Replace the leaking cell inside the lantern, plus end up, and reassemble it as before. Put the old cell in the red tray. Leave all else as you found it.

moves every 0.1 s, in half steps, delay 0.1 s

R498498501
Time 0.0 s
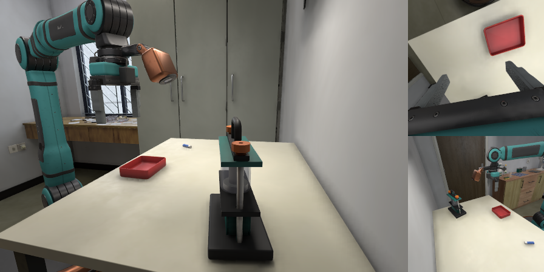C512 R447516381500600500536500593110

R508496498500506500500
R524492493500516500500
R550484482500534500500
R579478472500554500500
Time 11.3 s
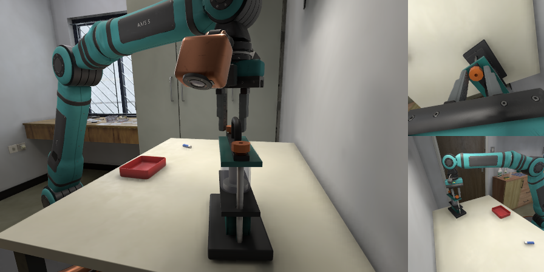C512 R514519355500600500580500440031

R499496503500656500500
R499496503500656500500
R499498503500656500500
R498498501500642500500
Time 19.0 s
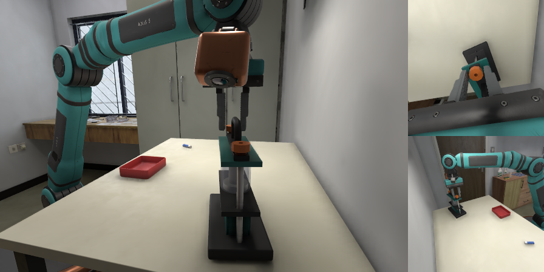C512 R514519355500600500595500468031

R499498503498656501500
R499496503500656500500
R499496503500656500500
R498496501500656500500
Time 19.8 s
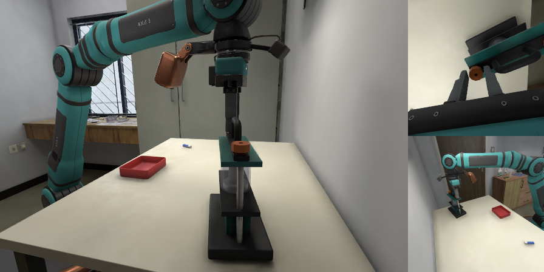C512 R514519355500600500468500405031

R499498503500506500500
hold
hold
hold
R498496504500500500485
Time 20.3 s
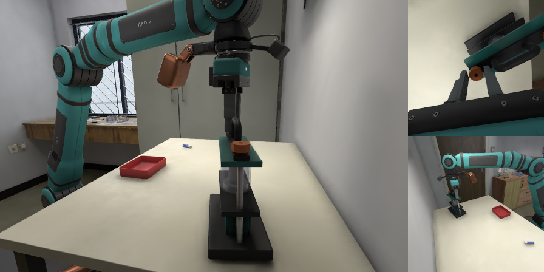C512 R514519355500600500466500406031

hold
hold
hold
R498496504500486500500
R498496504500444500500
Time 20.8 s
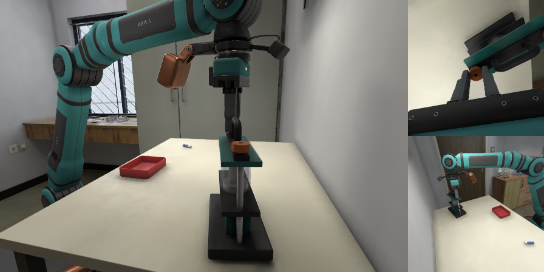C512 R514519355500600500466500406024

R498496504500400500500
R498496504500366500500
R498496504500350500500
R498496504500344500500
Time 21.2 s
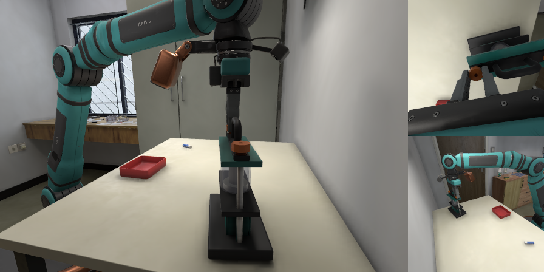C512 R514519355500600500505500400024

R498496504500344500500
R498496504500344500500
R498496504501342502500
R498496504501342502500
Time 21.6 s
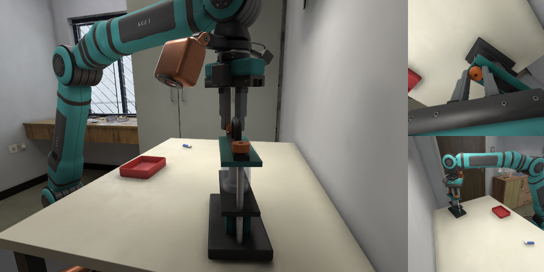C512 R514519355500600500577500436024

R498496504501342502500
R498496504500342500500
R498496504500342500500
R498496504500342500500
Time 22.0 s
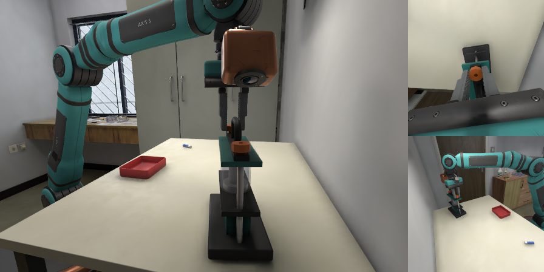C512 R514519355500600500597500524024

R498496504502344499500
R498496504500344500500
R498496504501342502500
R498496504501342502500
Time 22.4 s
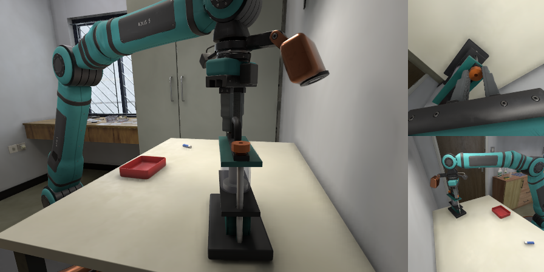C512 R514519355500600500547500588024

R498496504501342502500
R498496504503342501500
R498496504503342501500
R498496504503342501500
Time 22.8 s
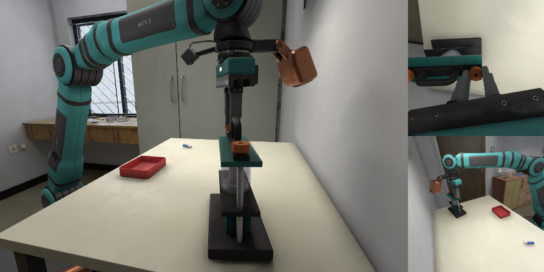C512 R514519355500600499465501594024

R498496504503344501500
R498496504503344501500
R498496504501344502500
R498496504501344502500
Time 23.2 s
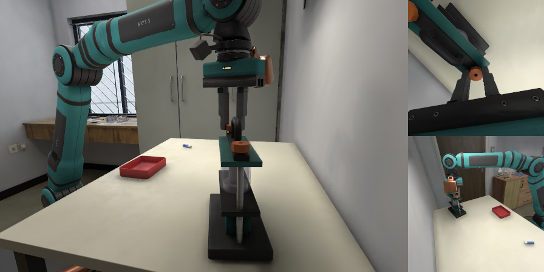C512 R514519355500600500407500537024

R498496504501344502500
R498496504501344502500
R498496504501358502500
R498496504501400502500
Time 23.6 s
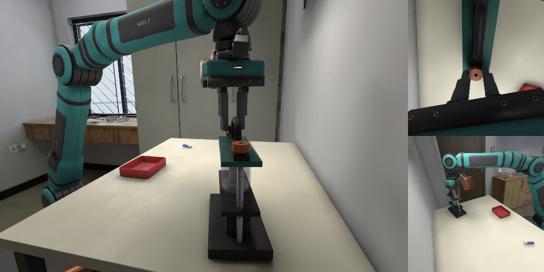C512 R514519355500600500410500456024

hold
R498496504498478501500
hold
hold
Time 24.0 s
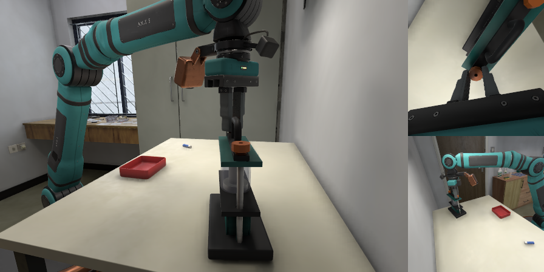C512 R514519355500600500430500429024

hold
R499498503500500500500
hold
R499498503500500500490
hold
R499498503500500500510
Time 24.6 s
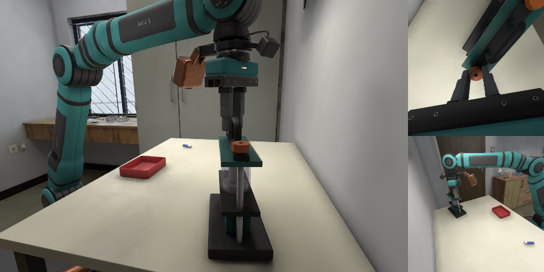C512 R514519355500600500430500428024

R499498503500502500507
R498496501500508500500
R497496502500548500500
R497494502500592500500
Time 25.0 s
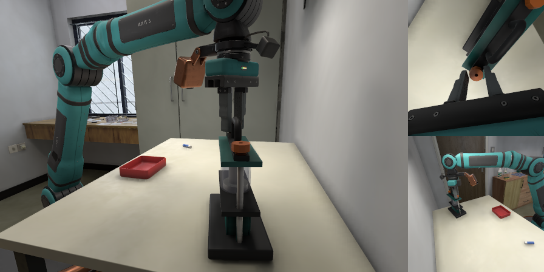C512 R514519355500600500427500432031

R498496504500628500500
R499496503500646500500
R499498503500652500500
R498498501500656500500
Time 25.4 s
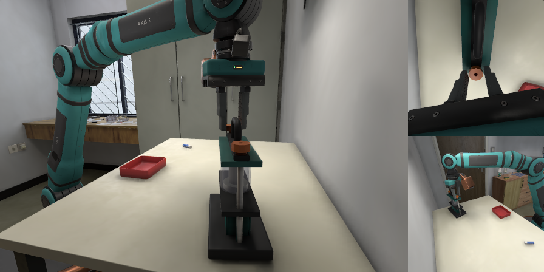C512 R514519355500600500400500497031

R498496501500656500500
R498496501500656500500
R498496501497656499500
R499498503497656499500
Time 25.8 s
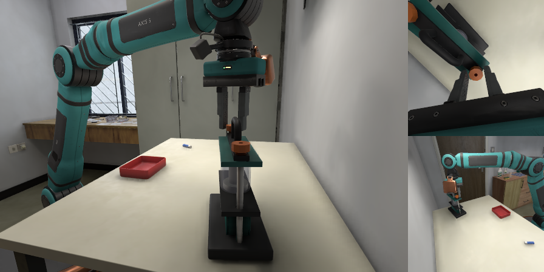C512 R514519355499600501431499572031

R498498504497656499500
R498496504499656498500
R497496502499656498500
R498496501500656500500
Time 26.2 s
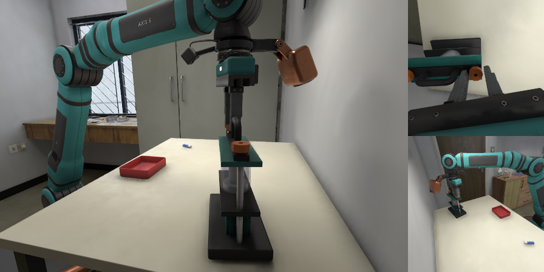C512 R514519355500600500507500600031

R499498503500656500500
R499498503498656501500
R499498503498656501500
R499496503498656501500
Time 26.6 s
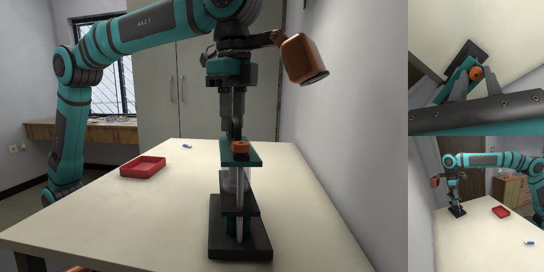C512 R514519355500600501572500569031

R499496503498656501500
R499496503498656501500
R498498501498656501500
R498498501498656501500
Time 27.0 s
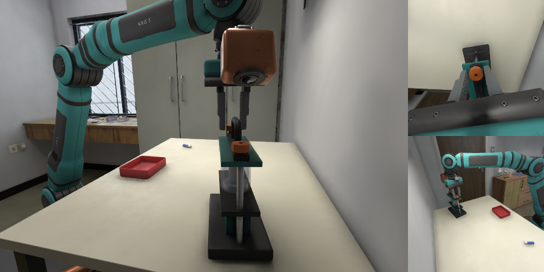C512 R514519355500600500598500482031

R498498501498656501500
R499498503500656500500
R499496503500656500500
R499496503500656500500
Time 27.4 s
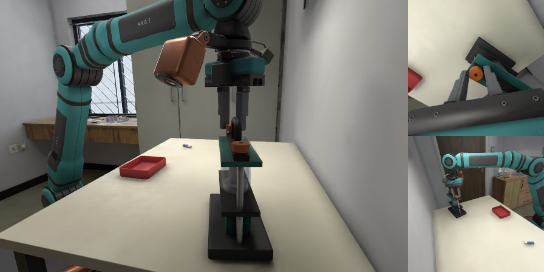C512 R514519355500600500553500415031

R498496501500656500500
R498498501500648500500
R497498502500610500500
hold
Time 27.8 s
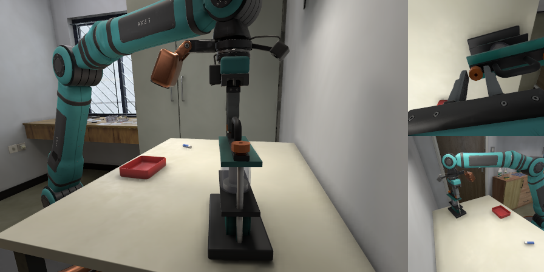C512 R514519355500600500477500403031

hold
hold
hold
hold
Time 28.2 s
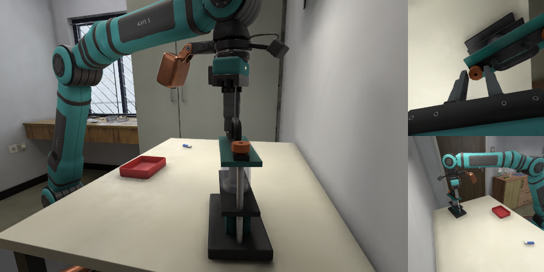C512 R514519355500600500466500406031

R499498503
R501500502500500500485
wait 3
R501498502500492500500
R501498502500454500500
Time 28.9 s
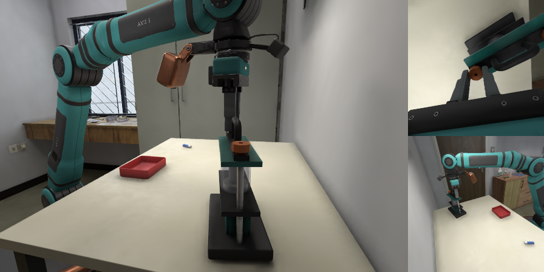C512 R514519355500600500466500406025

R501498502500408500500
R501498502500372500500
R501498502500352500500
R501498502500346500500
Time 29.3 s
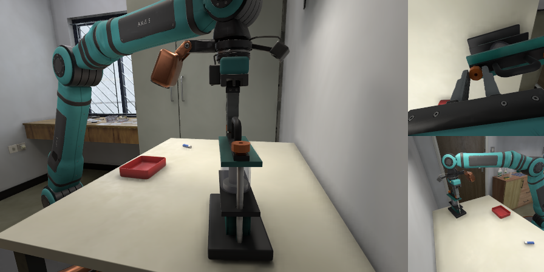C512 R514519355499600500511500401025

R499498503500344500500
R499498503500342500500
R500498504502342499500
R500498504502342499500
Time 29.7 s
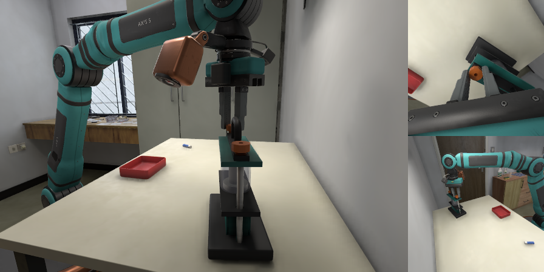C512 R514519355499600500581500441025

R500498504502344499500
R500498504502344499500
R499498503502344499500
R499498503502342499500
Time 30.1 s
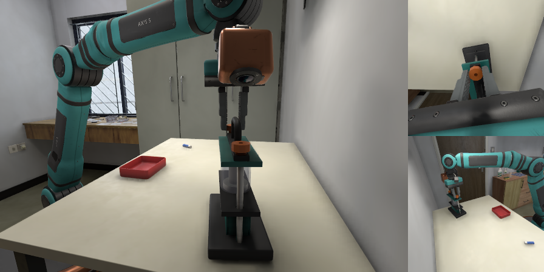C512 R514519355500600500598500521025

R499498503500342500500
R499498503500344500500
R498498504500344500500
R498498504501344502500
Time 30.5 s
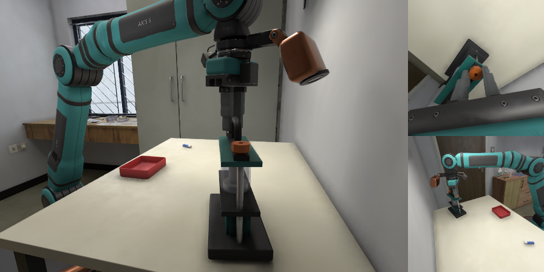C512 R514519355500600500550500587025

R498498504501344502500
R498498504501344502500
R499498503501344502500
R499498503503344501500
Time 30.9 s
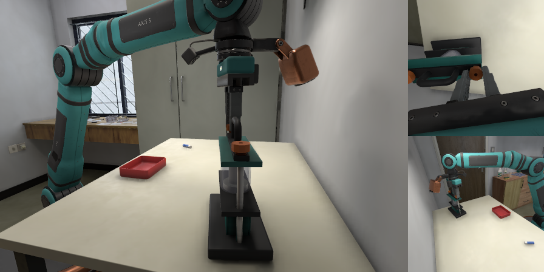C512 R514519355500600499469500595025

R499498503503344501500
R499498503503344501500
R499496503501344502500
R498496501501344502500
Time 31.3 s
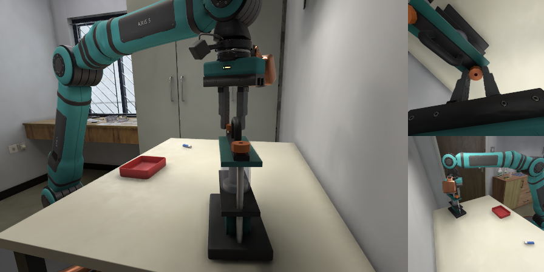C512 R514519355500600500409500541025

R498494501501344502500
R498494501501344502500
R499494503501352502500
R499492503500390500500
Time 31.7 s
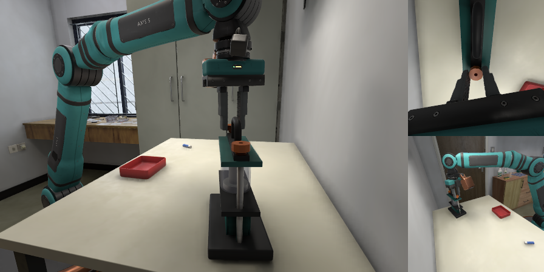C512 R514519355500600500409500459025

hold
hold
hold
hold
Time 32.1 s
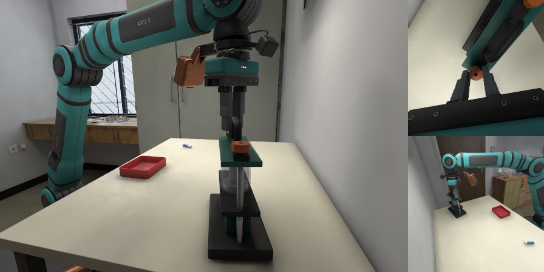C512 R514519355500600500430500429025

hold
R499496503500500500500
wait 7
R499498503500500500510
R499498503500500500506
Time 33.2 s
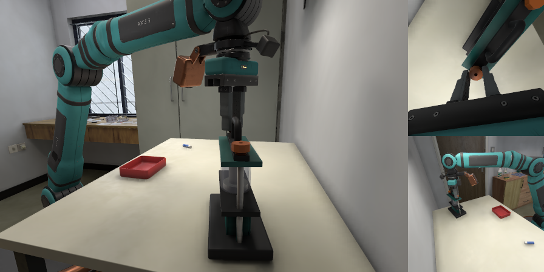C512 R514519355500600500430500428028

hold
R498496501498528501500
R498494501498570501500
R498494501498612501500
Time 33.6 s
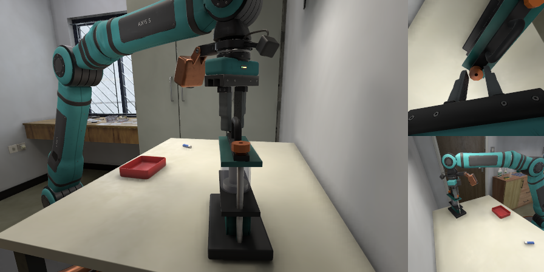C512 R514518355499600500423500437031

R499494503500638500500
R499496503499650498500
R499496503499654498500
R498498501499656498500
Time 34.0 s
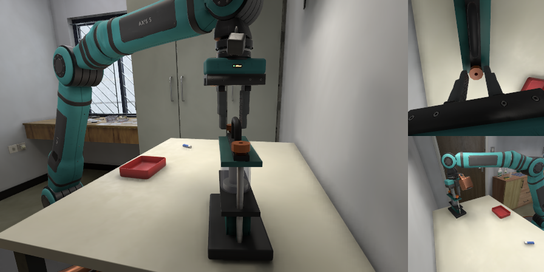C512 R514518355499600500400499507031

R498498501500656500500
R498498501500656500500
R499498503500656500500
R499498503497656499500
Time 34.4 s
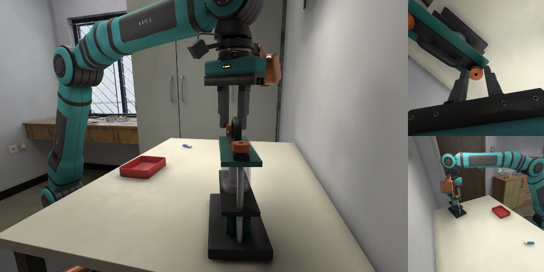C512 R514518355499600501439499579031

R499498503497656499500
R499498503497656499500
R498498501499656498500
R497498502499656498500
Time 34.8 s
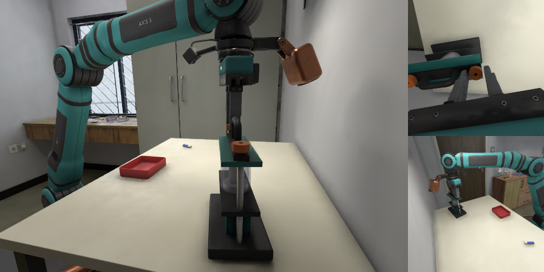C512 R514518355499600500518500598031

R497498502497656499500
R498496504498656501500
R499496503498656501500
R499498503500656500500
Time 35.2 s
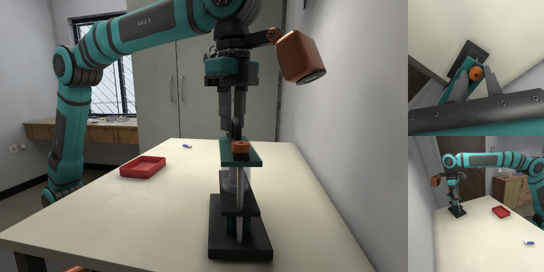C512 R514518355500600500585500553031

R499498503500656500500
R499498503498656501500
R499498503498656501500
R499498503498656501500
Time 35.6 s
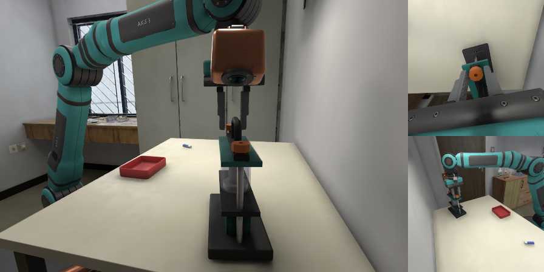C512 R514519355500600500596500472031

R498498501500656500500
R498498501500656500500
R498498501500656500500
R499498503500656500500
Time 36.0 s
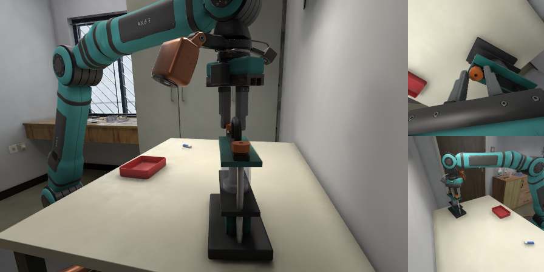C512 R514519355500600500544500410031

R499498503500656500500
R499498503500632500500
R498498501501586502500
hold
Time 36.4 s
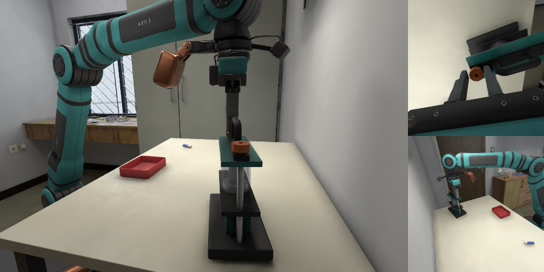C512 R514519355500600500477500403031

R498496501500516500500
hold
R498496504
hold
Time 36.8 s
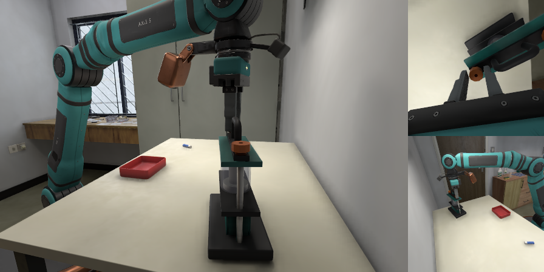C512 R514519355500600500466500406031

hold
R499498503500498500485
hold
hold
R499498503500500500500
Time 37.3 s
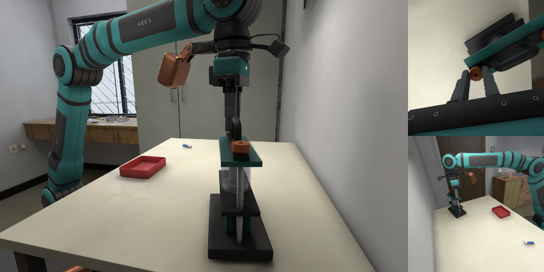C512 R514519355500600500466500406024

R499498503500476500500
R499496503500432500500
R499496503500388500500
R499496503500360500500
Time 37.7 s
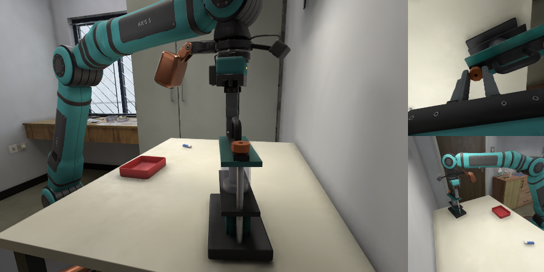C512 R514519355500600500492500400024

R499496503500348500500
R499496503500344500500
R499496503500344500500
R499496503500344500500
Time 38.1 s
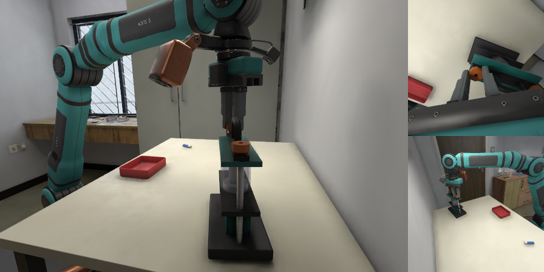C512 R514519355500600500567500426024

R499496503500344500500
R499496503500344500500
R499496503500344500500
R499496503500344500500
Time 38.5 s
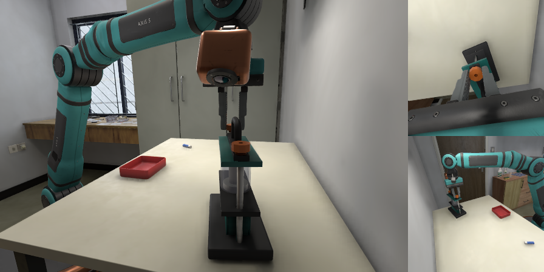C512 R514519355500600500600500500024

R499496503500344500500
R499496503500344500500
R499496503500344500500
R499496503500344500500
